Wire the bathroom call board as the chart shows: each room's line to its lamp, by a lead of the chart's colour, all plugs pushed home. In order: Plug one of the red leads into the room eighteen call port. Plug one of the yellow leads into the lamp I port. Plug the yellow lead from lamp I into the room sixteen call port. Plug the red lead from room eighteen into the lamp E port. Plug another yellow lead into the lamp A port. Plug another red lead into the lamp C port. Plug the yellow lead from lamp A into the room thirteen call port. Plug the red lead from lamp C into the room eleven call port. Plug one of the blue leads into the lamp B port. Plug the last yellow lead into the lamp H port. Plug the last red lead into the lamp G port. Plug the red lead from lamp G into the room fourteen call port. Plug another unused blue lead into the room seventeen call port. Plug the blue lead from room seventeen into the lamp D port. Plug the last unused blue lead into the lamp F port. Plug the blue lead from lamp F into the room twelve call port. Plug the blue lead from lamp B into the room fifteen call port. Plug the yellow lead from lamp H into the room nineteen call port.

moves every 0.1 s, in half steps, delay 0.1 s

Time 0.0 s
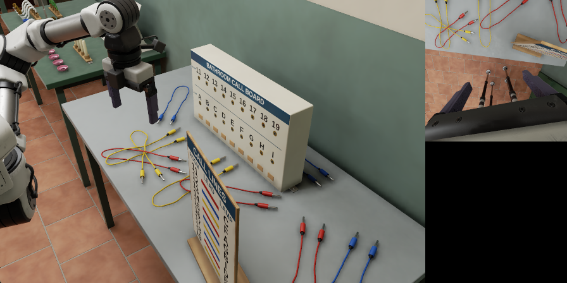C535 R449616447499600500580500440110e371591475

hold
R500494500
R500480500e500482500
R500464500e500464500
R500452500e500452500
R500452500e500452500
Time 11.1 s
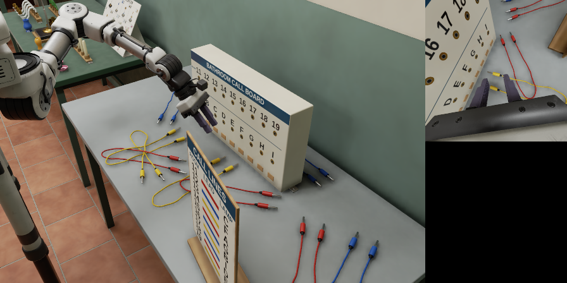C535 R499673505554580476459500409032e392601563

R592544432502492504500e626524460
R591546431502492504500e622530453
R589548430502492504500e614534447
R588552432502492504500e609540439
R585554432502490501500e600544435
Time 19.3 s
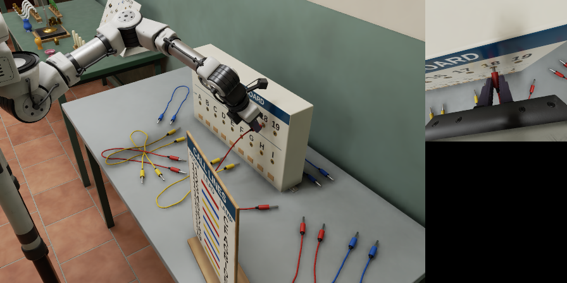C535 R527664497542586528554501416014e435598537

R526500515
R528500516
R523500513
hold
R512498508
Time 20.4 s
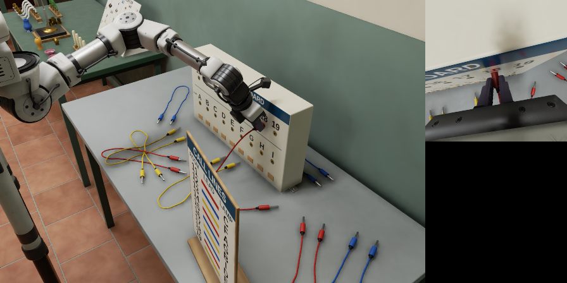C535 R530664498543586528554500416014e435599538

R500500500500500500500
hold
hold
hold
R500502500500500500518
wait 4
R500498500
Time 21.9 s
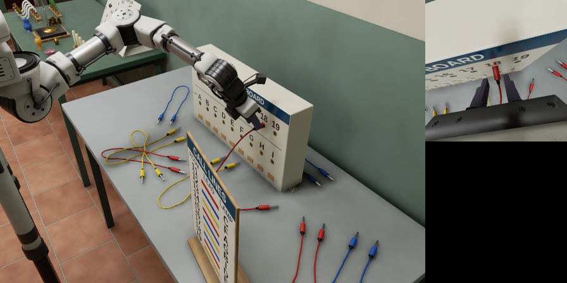C535 R524659496543586528554500416032e433597539

R410530497501494498500e466520540
R415580500501494498500
R426606505501494498500
R434614508501494498500e488546521
R443618509501494498500e493550517
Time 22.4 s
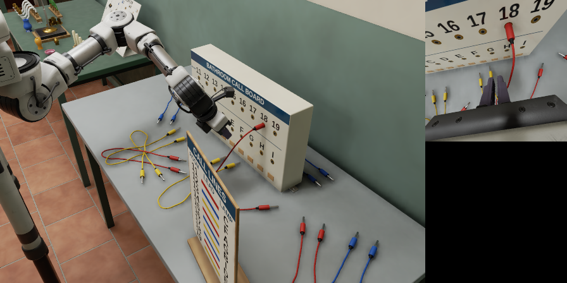C535 R502675496543585531558500419008e425604548

R451618508e499558512
R466616511502496501500e502564511
R483604515e504562505
R504582519500498500500e504546501
R521554522e506528499
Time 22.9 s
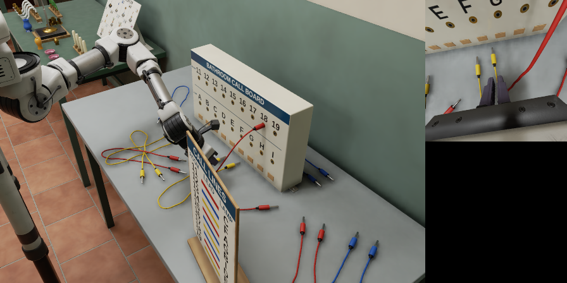C535 R495702499543584533561500421008e425618550

R536530529e503514499
R543514532e500510500
R546508536e500506500
R544506535500500500525e504502498
R540504530
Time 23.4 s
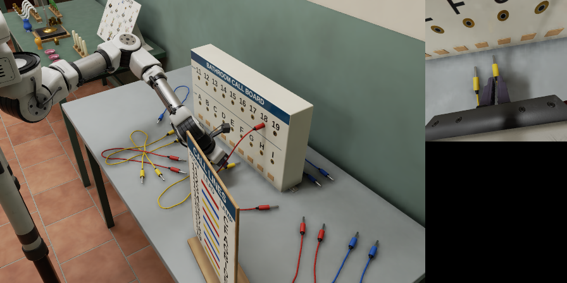C535 R505706507543584533561500421008e426620550

R529506522
R515504513
hold
hold
hold
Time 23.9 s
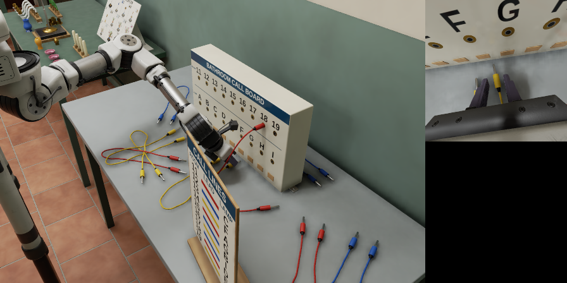C535 R509707510543584533561500421033e426621550

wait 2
R498502499499498502500
R498506499494496508500
R498512499488496514500
R497514501487496515500
R497514501488496514500
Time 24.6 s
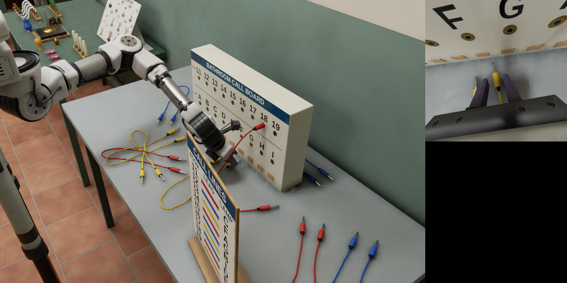C535 R509709510535589529563500422033e426622549

R498514499e505500496
R501512498498498503500e505500496
R500512500
R500512500
R500514500
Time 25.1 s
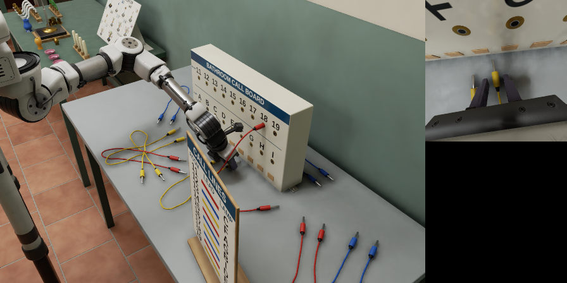C535 R509712510531591527564500423033e427624549

R500512500
R500512500
R500500500
hold
hold
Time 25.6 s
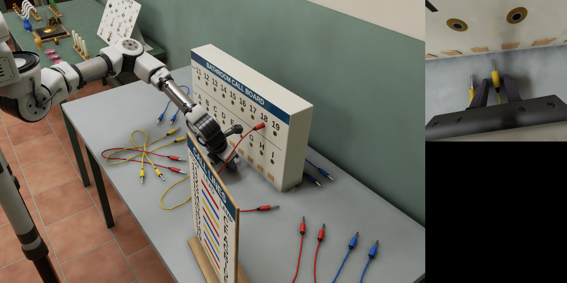C535 R509713510532591527564500423033e427625549

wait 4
R500496500
R500494500500500500468
hold
hold
hold
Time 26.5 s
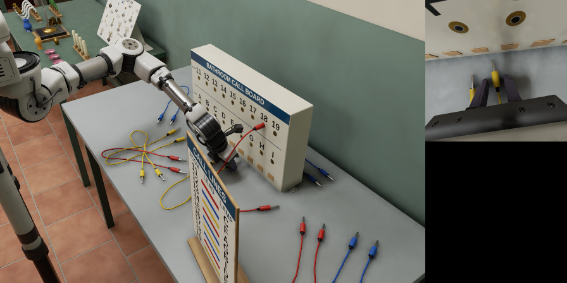C535 R509713510532591527564500423020e427624549

hold
hold
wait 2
R483494486
R466486472
R452470460e492480509
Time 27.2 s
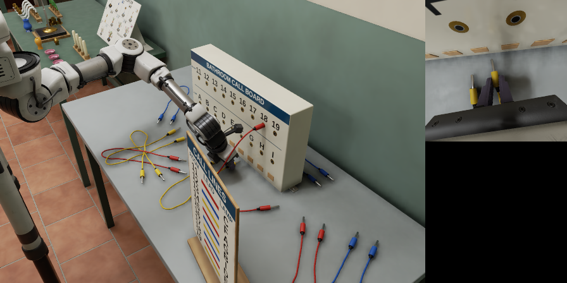C535 R508712509532591527564500423014e427624549

R449454458e493468507
R454436464500500500500e492456504
R464426471
R478420483
R488422489
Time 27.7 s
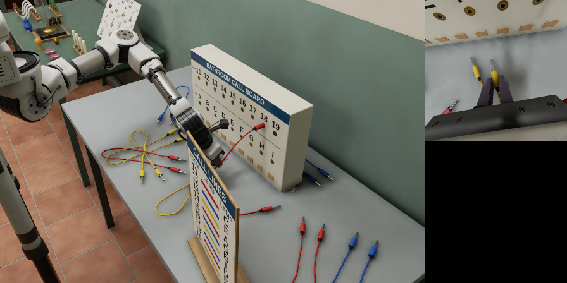C535 R496698499532591527564500423014e424614551

R497436498e492460502
R500454500
R502474501
hold
R500498500
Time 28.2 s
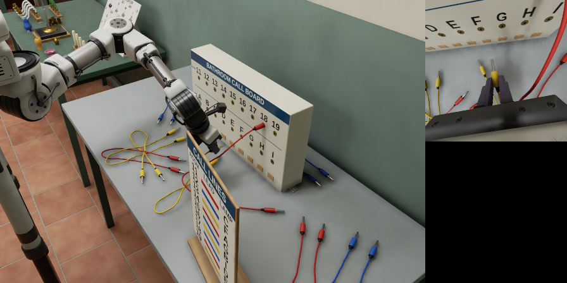C535 R495685499532591527564500423014e422608551

hold
hold
R501478498
R501452496
R506422487501502498500e496456492
R512406475502504497500e506448480
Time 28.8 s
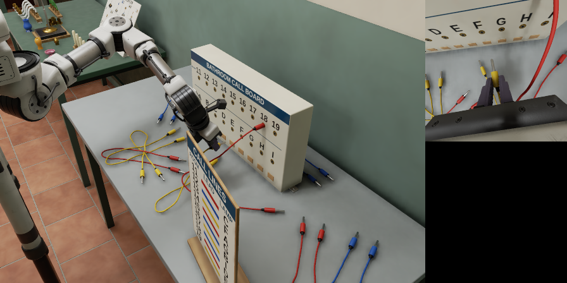C535 R495679498532591527564500423014e421604551

R524400454503506495500e524448465
R534412436505508493500e539456454
R551454426506510492500e558480443
R562500426507510490500e568506440
R569552445506508492500e565530447
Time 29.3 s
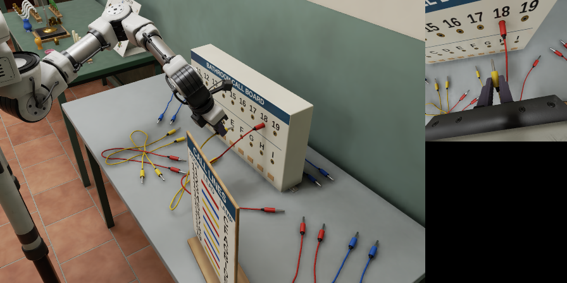C535 R504660485538588528559500419014e432596540

R567586469505508493500e554550460
R565604486505506493500e543558469
R561604496503506492500e535560473
R557590505
R553572514
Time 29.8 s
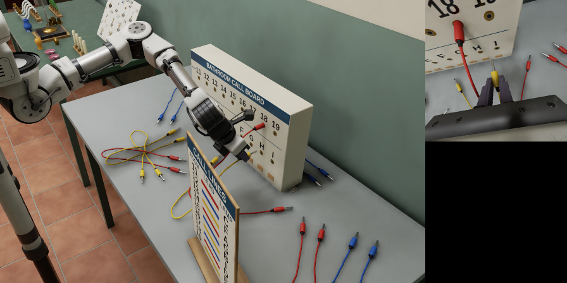C535 R519680478544585529555500416014e442607532

R544550518501502498500
R532534517
R518518510
hold
hold
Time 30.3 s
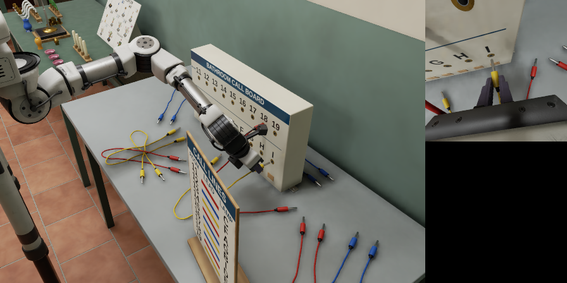C535 R529692481546584529553500415014e445616529

hold
hold
R505500503
R510500507498500499500
R515500510e501496498
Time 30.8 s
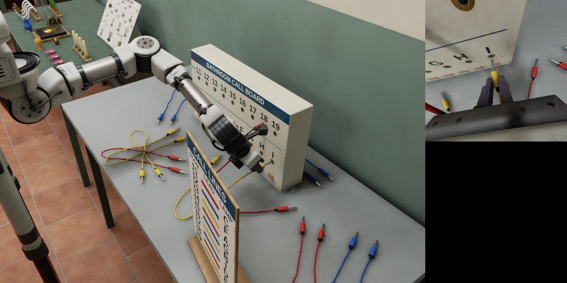C535 R529692482546584529553500416014e445616529

R518500512
R518500512
R520500514
R518500512500500500500
R518500512
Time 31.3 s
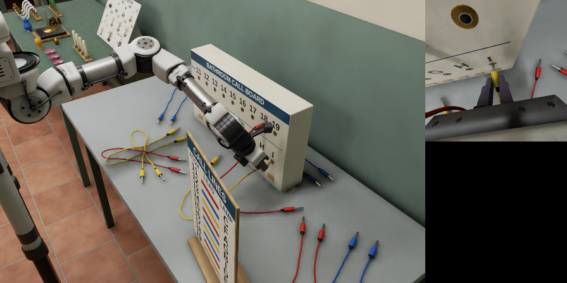C535 R533692484546584529554500416014e445616529

R517500511
R518500512
R521500515
R525502517
R528502519
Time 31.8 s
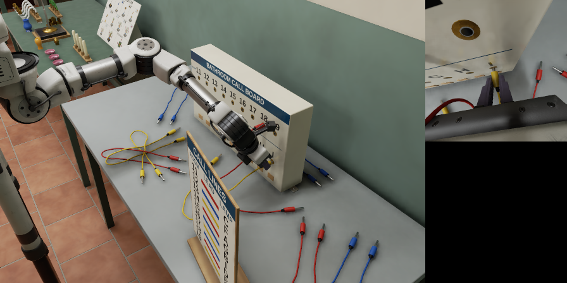C535 R536692486546584529554500416014e446617528

R521500515
R518500512
R520500514
R515500510
R509500508e500494500
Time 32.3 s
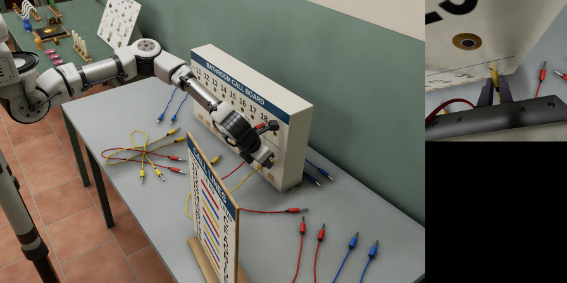C535 R537692487545584529554500416014e446617528

R507500507
hold
hold
R500502500500500500500
hold
hold
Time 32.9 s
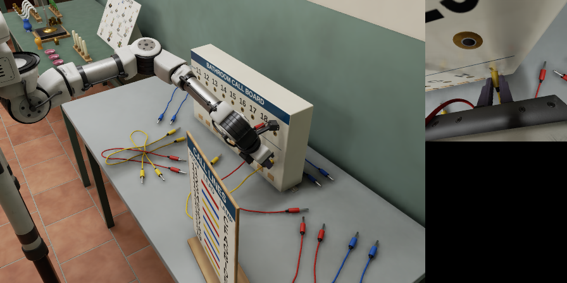C535 R537692487546584529554499416014e446617528

hold
R502500501499500502518
hold
hold
hold
hold
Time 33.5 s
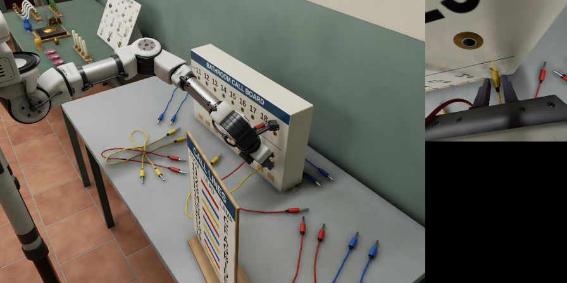C535 R537692487546584529554499416032e446617528

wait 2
R492486497502502501500
R484468492503500499477
R469438481e492456504
R458414473502496501500e491446503
R453394477502494501500e484434506
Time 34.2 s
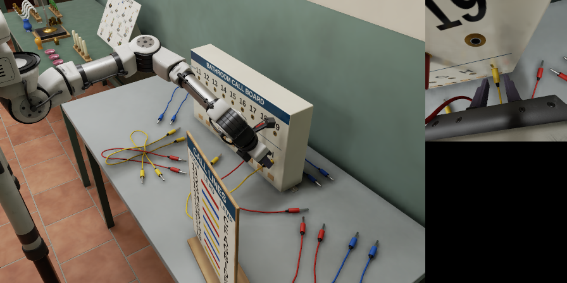C535 R533684484547583530554500416032e444610529

R452390484500490500500e481436506
R451390505500488500500e471434514
R447396524500486500500e460434523
R438420552500482500500e450450538
R432450572500480500500e444488557
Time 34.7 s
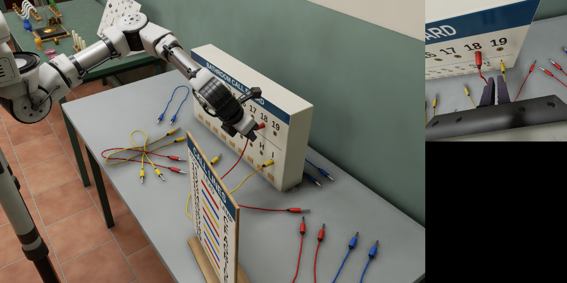C535 R522660484544583534561500421008e439597532

R432500585499480502500e445524567
R439546582499480502500e451538561
R449580574502482501500e460536548
R456598564502484501500e470542537
R464606556500486500500e476548532
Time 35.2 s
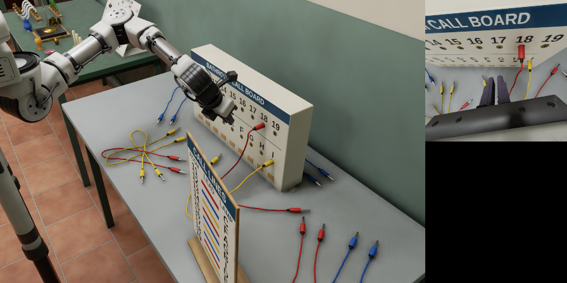C535 R505664504537583541574500433008e424602548

R468610551499486502500e482556526
R471610546499488502500e486556520
R476610542500490500500e490556515
R484600535500492500500e492552512
R491588528500494500525e498548506
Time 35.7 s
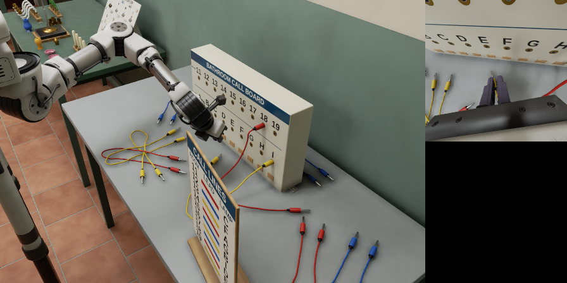C535 R498692516533583545581500441008e421616553

R498568518e501538503
R502552511e504530498
R502530504
hold
hold
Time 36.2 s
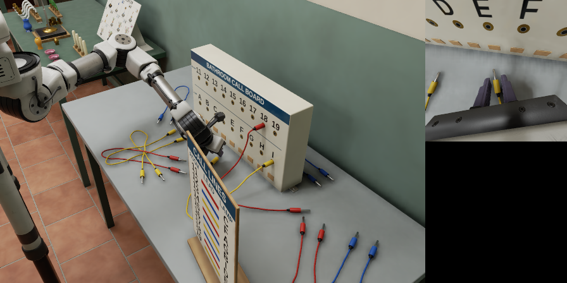C535 R497705519532584545582500442033e421622553

hold
hold
R497504498
R493510495
R490512493499500502500
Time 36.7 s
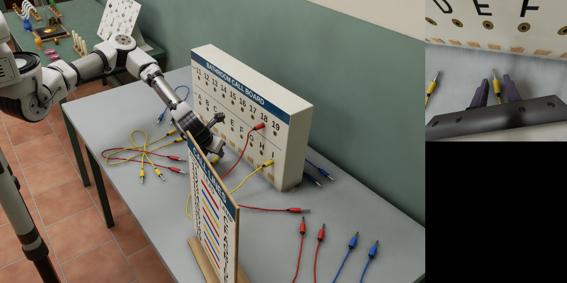C535 R497706519532584545582500442033e421623553

R490512493
R488512492497500501500
R490514493
R493518495
R499524497
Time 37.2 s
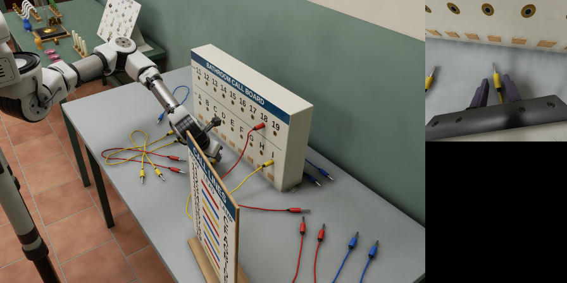C535 R494710517531584544582500442033e421625553

R501524498e505510496
R500518500e505504496
R499510502
R500506500
hold
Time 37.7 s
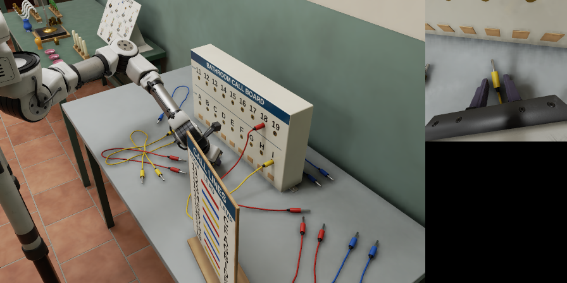C535 R494713517531584544582500442033e422627553

R500504500499500502468
hold
hold
R500504500500500500500
hold
hold
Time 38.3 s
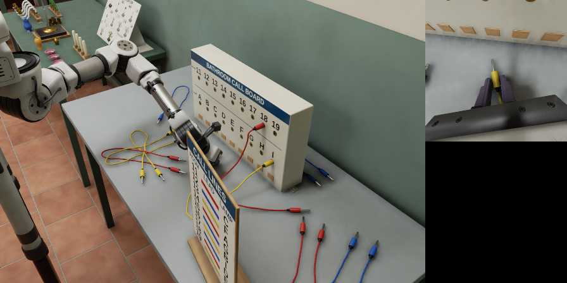C535 R494713517531584544582500442015e421627553

hold
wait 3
R499482502
R500458500
R502430501e495460507
R501420498e491452506
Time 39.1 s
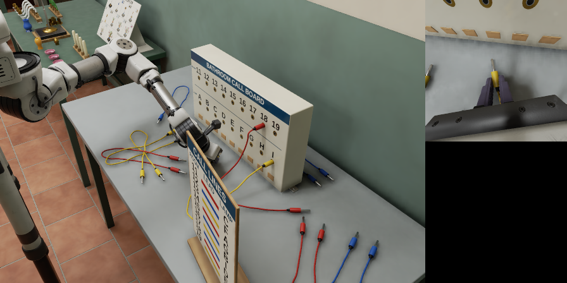C535 R494708517531585543582500442014e420623554

R500418500e489448505
R500426500e491456503
R500440500e491464503
R500456500
R500480500
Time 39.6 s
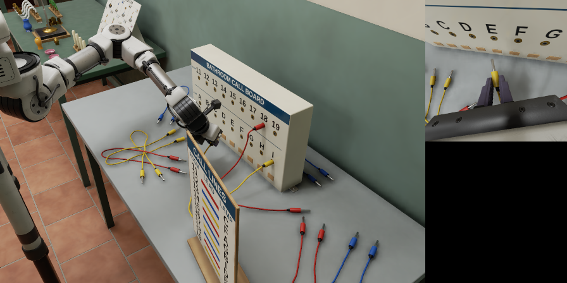C535 R494690517531584544582500442014e418613555

R502492501
hold
hold
hold
R500478500
R502454501
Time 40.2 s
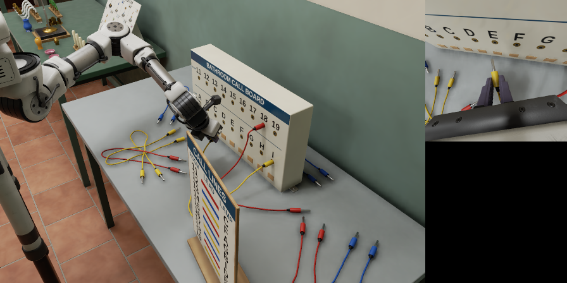C535 R495688517531584544582500442014e418612555

R505422496500508500500e488458499
R508408491499518502500e480444501
R518406484500534500500e473446504
R526420479500546500500e472462505
R536446486500546500500e479482505
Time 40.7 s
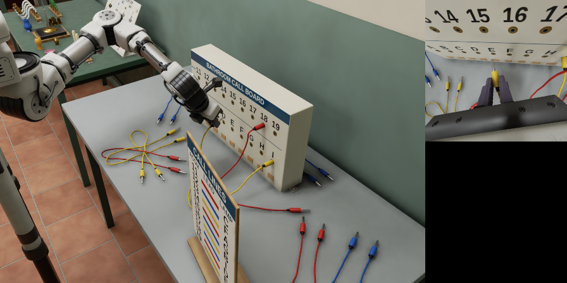C535 R497668515538584538571500430014e412601556

R543472498500536500500e487492505
R541496511500520500500
R533508515500508500500
R519510511
hold
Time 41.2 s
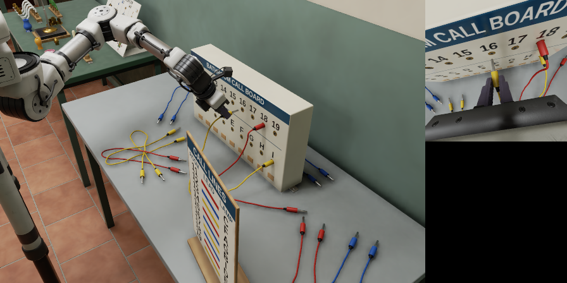C535 R506663515545585529554500416014e412601556

hold
hold
hold
R504498501502502497500
R509496504502502494500
R513498506
